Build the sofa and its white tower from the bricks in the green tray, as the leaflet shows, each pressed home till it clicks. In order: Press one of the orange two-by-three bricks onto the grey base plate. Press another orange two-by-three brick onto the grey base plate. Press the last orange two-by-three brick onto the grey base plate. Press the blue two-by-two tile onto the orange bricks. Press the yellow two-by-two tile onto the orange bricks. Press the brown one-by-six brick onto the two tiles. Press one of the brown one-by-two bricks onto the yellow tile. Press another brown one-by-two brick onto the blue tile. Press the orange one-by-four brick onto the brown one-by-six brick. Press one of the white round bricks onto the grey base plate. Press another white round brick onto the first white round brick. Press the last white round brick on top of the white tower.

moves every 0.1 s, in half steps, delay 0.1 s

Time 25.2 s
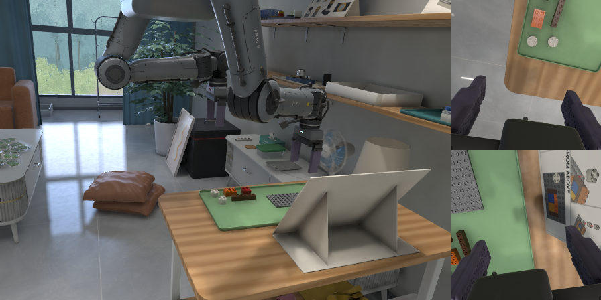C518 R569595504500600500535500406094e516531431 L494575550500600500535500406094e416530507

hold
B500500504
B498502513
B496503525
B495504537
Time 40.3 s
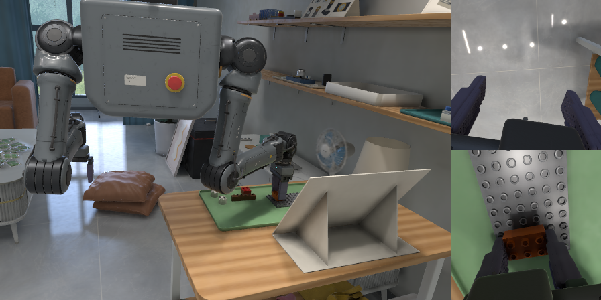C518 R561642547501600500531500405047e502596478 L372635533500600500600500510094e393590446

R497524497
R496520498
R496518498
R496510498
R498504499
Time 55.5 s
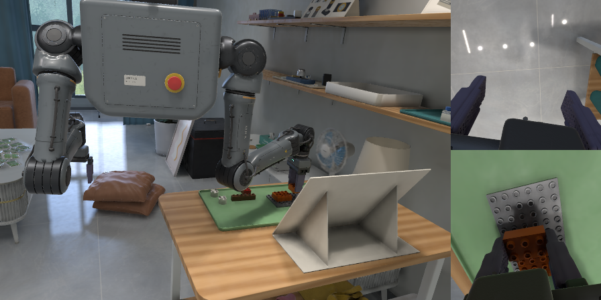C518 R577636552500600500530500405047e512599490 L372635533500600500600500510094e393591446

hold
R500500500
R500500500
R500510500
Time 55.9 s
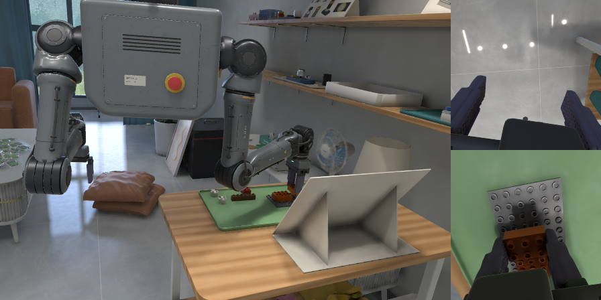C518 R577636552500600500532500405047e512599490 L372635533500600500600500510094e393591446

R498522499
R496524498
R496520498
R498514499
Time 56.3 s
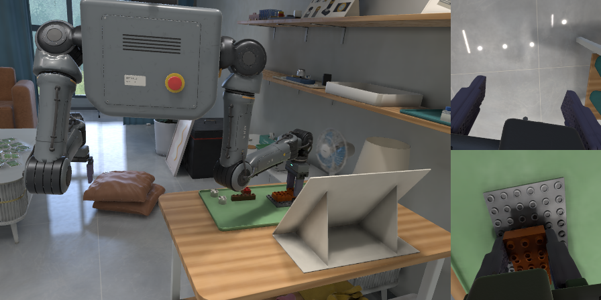C518 R576641551500600500531500405047e511599489 L372635533500600500600500510094e393591446

R500510500
R500510500
R500514500
R499518497
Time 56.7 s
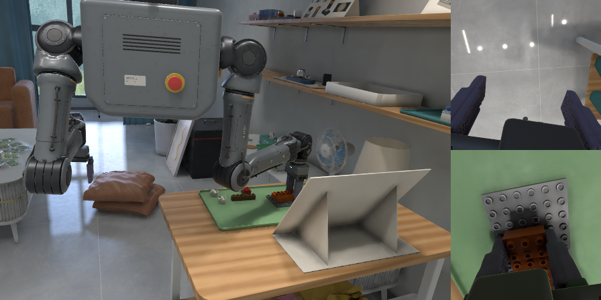C518 R576643551500600500531500405047e511599489 L372635533500600500600500510094e393591446

R497522497
hold
hold
R499510497
R500504500
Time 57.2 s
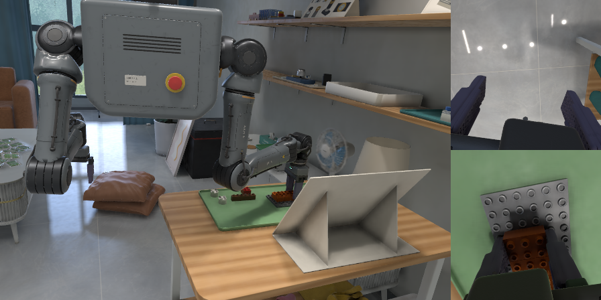C518 R576643551500600500531500405047e510599489 L372635533500600500600500510094e393591446

R500502500
hold
hold
R500502500500500500511
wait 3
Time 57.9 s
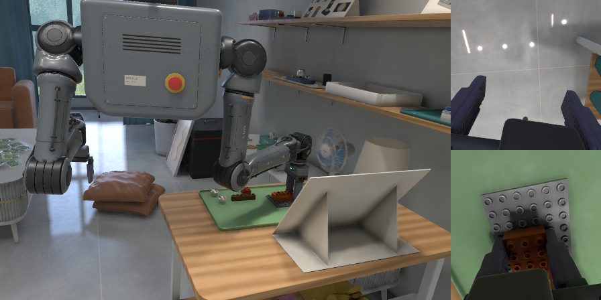C518 R576643551500600500532500405047e511599489 L372635533500600500600500510094e393591446

hold
hold
R502488501
R506468502
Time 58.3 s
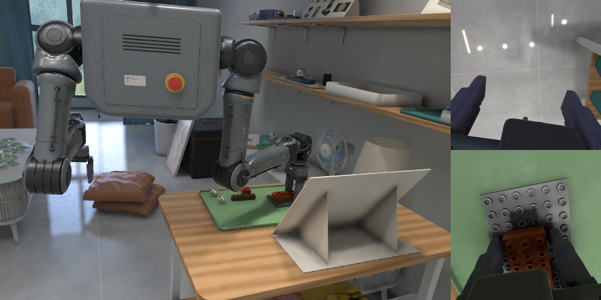C518 R576644551500600500532500405058e510599489 L372635533500600500600500510094e393591446

R522456510
R548454521500498500500
R570464530500496500500
R584478537
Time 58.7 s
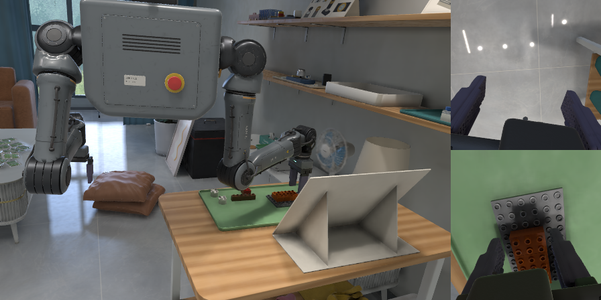C518 R581635554500600500532500405058e516599493 L372635532500600500600500510094e393591446

R590492539500498500500
R592500540500496500500
R592506540
R590510539500498500500
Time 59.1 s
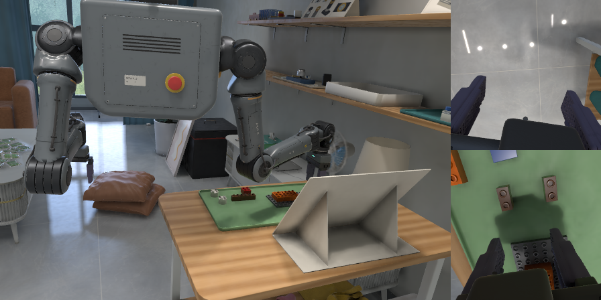C518 R601633562500600500535500406058e531596507 L372635533500600500600500510094e393591446

R583512536500496500500
R570514530501496498500
R551516522
R532516516501498498500
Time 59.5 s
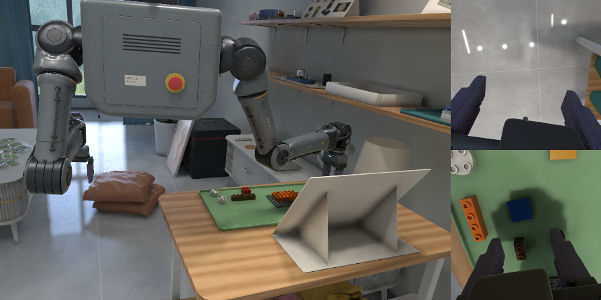C518 R619635570499600500537500407058e546589517 L372635533500600500600500510094e393591446

R516512509
R506506502
hold
hold
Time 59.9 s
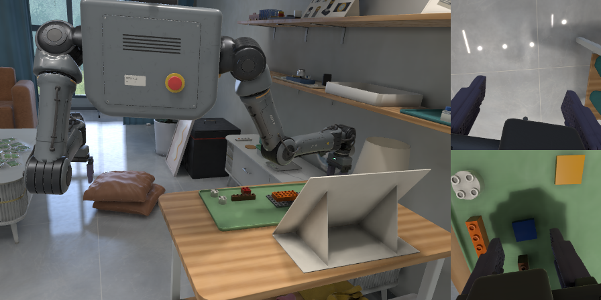C518 R624638572500600500538500407058e550586520 L372635533500600500600500510094e393591446

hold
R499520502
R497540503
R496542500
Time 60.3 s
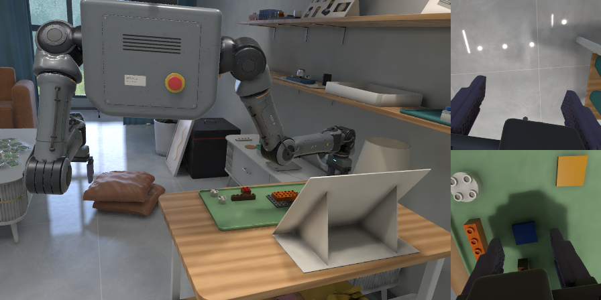C518 R623642572500600500538500407058e550586520 L372635533500600500600500510094e393591446

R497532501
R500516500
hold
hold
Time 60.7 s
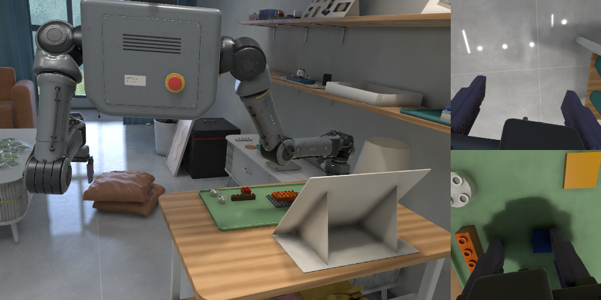C518 R623646573500600500537500407058e550586520 L372635533500600500600500510094e393591446

hold
R500492500
R501478498500502500500
R505474489500508500500
R506484481500514500500
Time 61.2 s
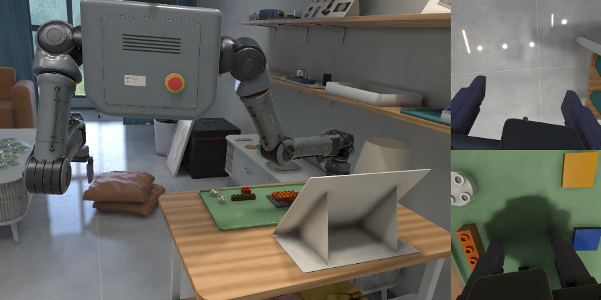C518 R623643572500600500537500407058e550586520 L372635533500600500600500510094e393591446

R506502476500516500500
R504518476500516500500
R503524484500510500500
R501522494500504500500
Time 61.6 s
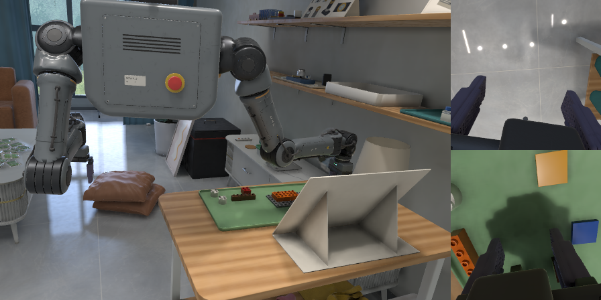C518 R625643568500600500526500403058e549587518 L372635533500600500600500510094e393591446

R500512500
R499504502
hold
hold
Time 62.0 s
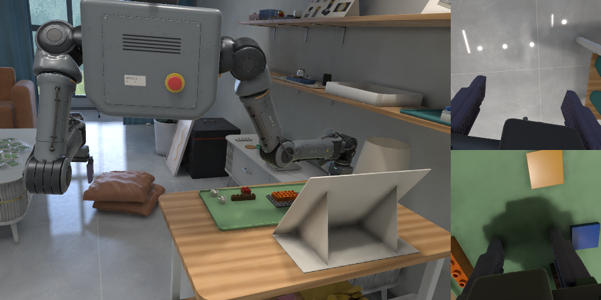C518 R625646567500600500524500403058e549587517 L372635533500600500600500510094e393591446

R502480494
R503462484
R508464456500502500500
R512478431499504502500
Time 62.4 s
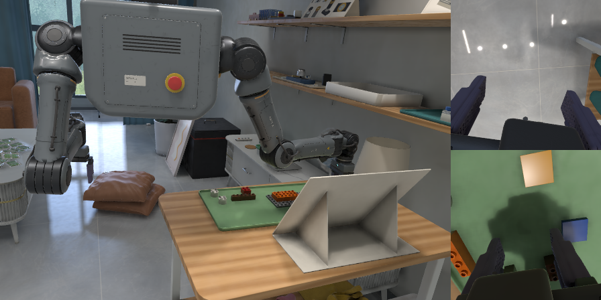C518 R626640562501600500524500403058e548588515 L372635533500600500600500510094e393591446

R513506429499504502500
R511528444500504500500
R505534469
R500528489
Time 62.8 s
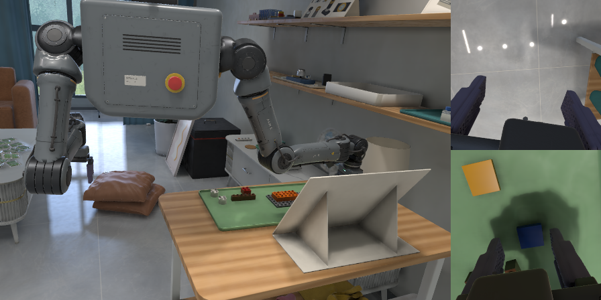C518 R628643550500600500521500402058e547590511 L372635532500600500600500510094e393591446

R501516498
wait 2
R500500500
hold
R500500500500500500460
R500500500500500500460
R500500500500500500460
hold
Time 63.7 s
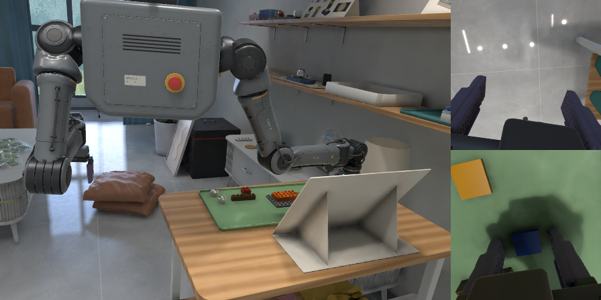C518 R628646550500600500521500402058e546590510 L372635533500600500600500510094e393591446

hold
R500500500500500500460
R500500500500500500466
hold
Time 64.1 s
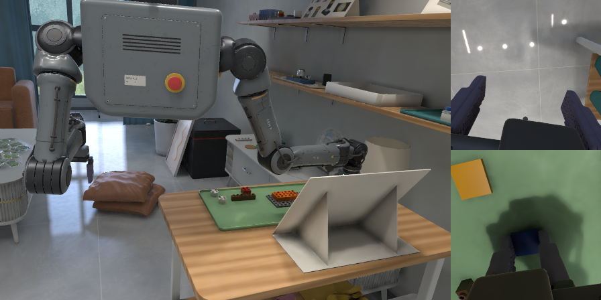C518 R628646550500600500521500402031e546590510 L372635533500600500600500510094e393591446

R500488500
R496466498
R478448499500498500500
R451442503500496500500
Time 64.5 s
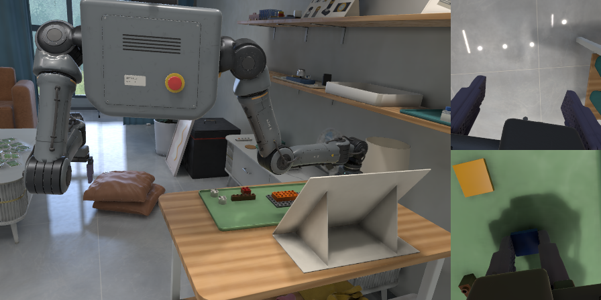C518 R627641550500600500521500402031e545591509 L372635533500600500600500510094e393591446

R422452503501496498500
R403470504502494496500
R392488503501494498500
R389498504499494502500e424518469
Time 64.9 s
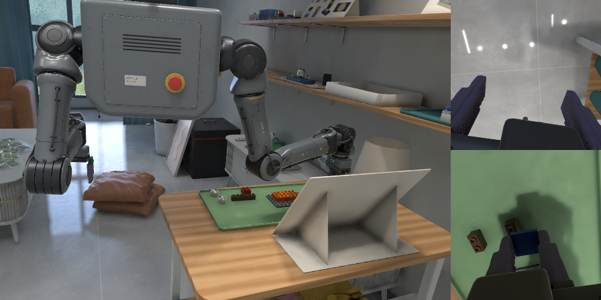C518 R612632550503600501524501403031e535595504 L372635533500600500600500510094e393591446

R391504505498496506500
R391510505498496506500
R398514504498494504500
R410516502499494502500
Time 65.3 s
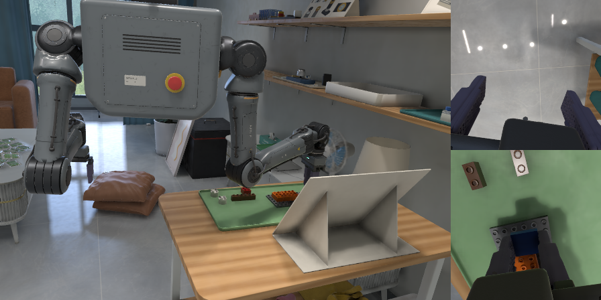C518 R588632551501600500528500404031e519599496 L372635533500600500600500510094e393591446

R431518503499496502500
R457518503499496502500
R478512501
R491504500
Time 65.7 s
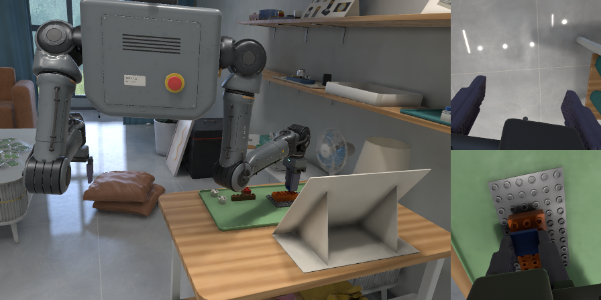C518 R572637552500600499532499405031e510598488 L372635533500600500600500510094e393591446

hold
hold
R502506501
R500510500
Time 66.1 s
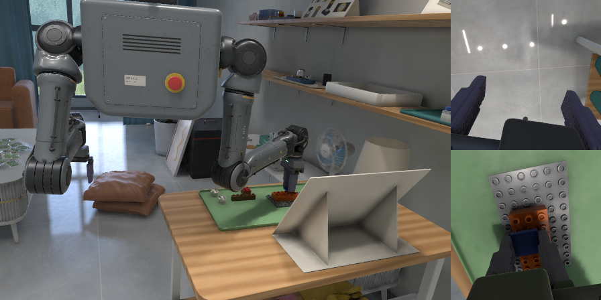C518 R571637552500600499532499405031e510598488 L372635533500600500600500510094e393591446

R500510500
R500510500
R500512500
R500512500
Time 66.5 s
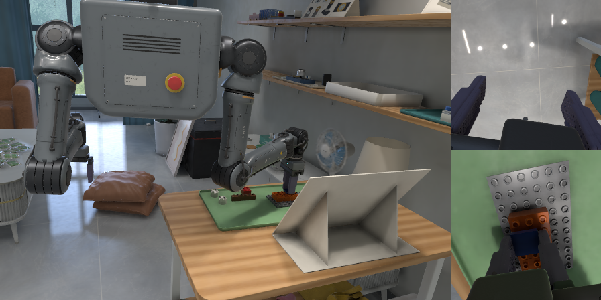C518 R571639552500600499532499405031e510598488 L372635533500600500600500510094e393591446

R498512499
R498512499
R498504499
R500500500
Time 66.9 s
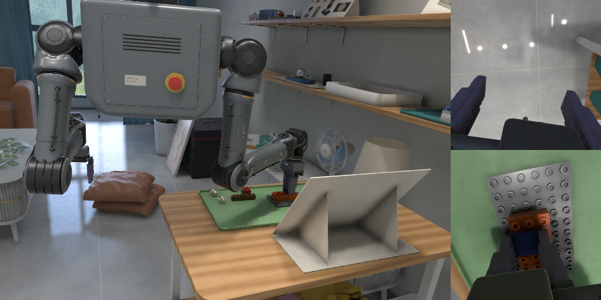C518 R572640552500600499532499405031e510598488 L372635533500600500600500510094e393591446

R500498500
hold
hold
hold
R500498500500500500513
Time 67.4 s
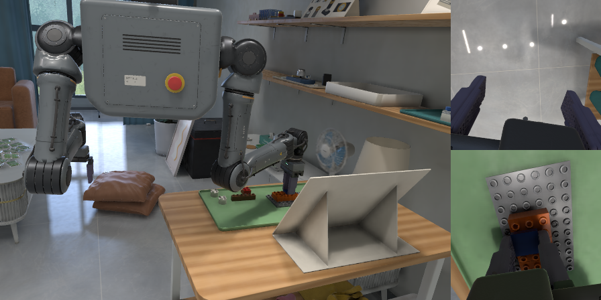C518 R571640552500600499532500405031e509598488 L372635533500600500600500510094e393591446

hold
hold
hold
hold
R500494500
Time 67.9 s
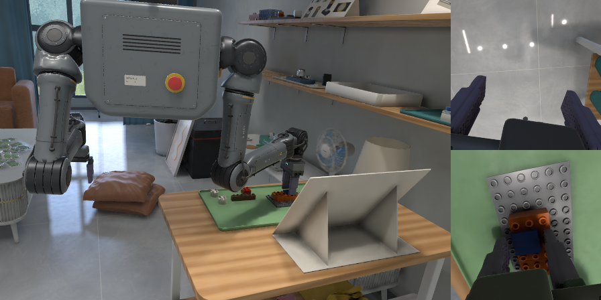C518 R571639552500600499532500405044e509598488 L372635533500600500600500510094e393591446

R498488504
R492490525
R486498542
R490504533
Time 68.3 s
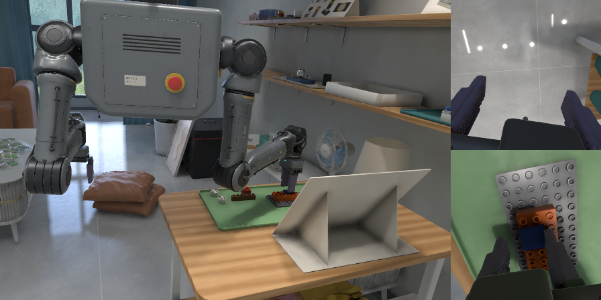C518 R570638556500600499532499405044e511599489 L372635532500600500600500510094e393591446

R497506512
R498510499
R499512497
R498512499
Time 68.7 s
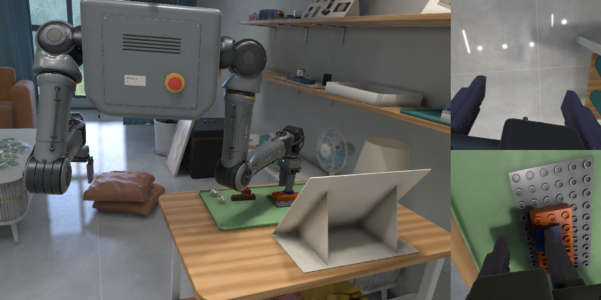C518 R569639558500600499532499405044e512599490 L372635533500600500600500510094e393591446

R499514497
hold
hold
R500506500
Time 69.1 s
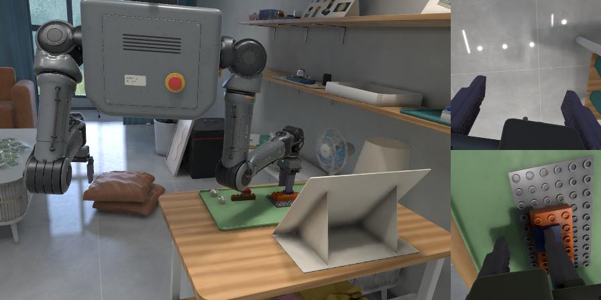C518 R569639558500600499532499405044e512599489 L372635533500600500600500510094e393591446

R500500500
hold
hold
R511486500
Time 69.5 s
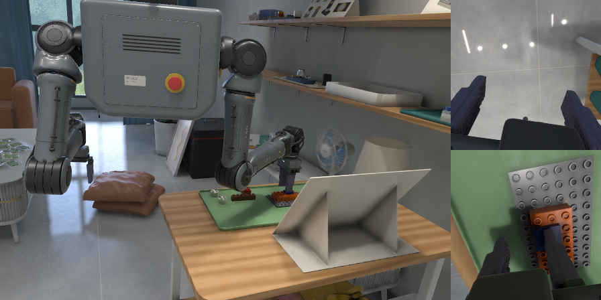C518 R569639558500600499532499405044e512599490 L372635533500600500600500510094e393591446

R527472503
R554472506
R576480505500502500500
R591488507500504500500
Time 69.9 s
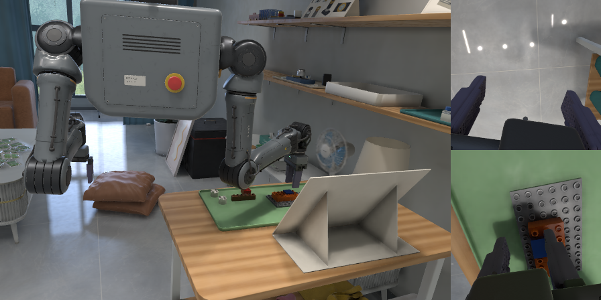C518 R578634559500600500532500405044e516599494 L372635533500600500600500510094e393591446

R597494507500504500500
R598498505501504498500
R598500505501504498500
R598502505
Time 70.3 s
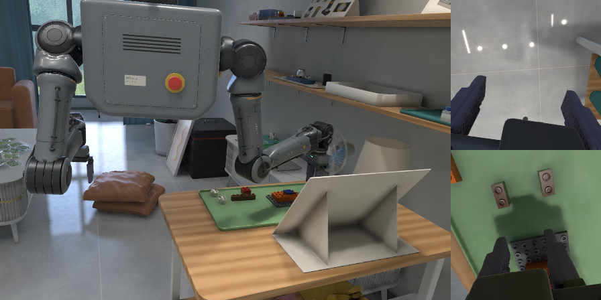C518 R602633560500600500528500404044e532596506 L372635533500600500600500510094e393591446

R600502506500502500500
R598502505500504500500
R597504507501504498500
R597506507
